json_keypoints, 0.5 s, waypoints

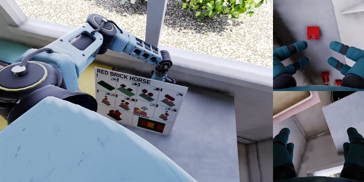R 260 -441 449, 0 0 -100, 0 100 0, 112, tips 19 -66 131, 19 66 131, -19 66 131, -19 -66 131. L 499 216 61, -1 0 -100, -100 -4 1, 38, tips 19 27 111, 19 -27 112, -19 -27 111, -19 27 111. Base. Head 40 60. Camera 104 42 727, 38 32 -87, 64 -77 0
{"right": {"points": [259.7, -440.9, 568.9, 259.6, -506.6, 448.8, 259.6, -374.9, 448.9], "thumb": [18.6, -65.9, 131.1], "index": [18.6, 65.8, 131.2], "middle": [-18.6, 65.8, 131.2], "ring": [-18.6, -65.8, 131.2]}, "left": {"points": [500.2, 215.9, 180.9, 470.0, 215.0, 61.2, 527.4, 217.2, 60.5], "thumb": [18.6, 26.8, 111.1], "index": [18.6, -26.9, 111.5], "middle": [-18.6, -26.9, 111.3], "ring": [-18.6, 26.8, 111.3]}, "base": [0.0, 0.0, 0.000], "head": [0.698, 1.048]}

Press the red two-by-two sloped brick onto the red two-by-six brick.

{"right": {"points": [259.8, -441.0, 568.8, 259.5, -506.7, 448.7, 259.5, -375.0, 448.9], "thumb": [18.6, -65.8, 131.2], "index": [18.6, 65.7, 131.2], "middle": [-18.6, 65.7, 131.2], "ring": [-18.6, -65.7, 131.2]}, "left": {"points": [511.2, 220.9, 164.1, 482.1, 219.8, 44.2, 539.7, 221.9, 44.0], "thumb": [18.6, 26.3, 110.3], "index": [18.6, -27.2, 111.6], "middle": [-18.6, -26.3, 111.1], "ring": [-18.6, 27.0, 111.4]}, "base": [-0.2, -0.1, 0.000]}
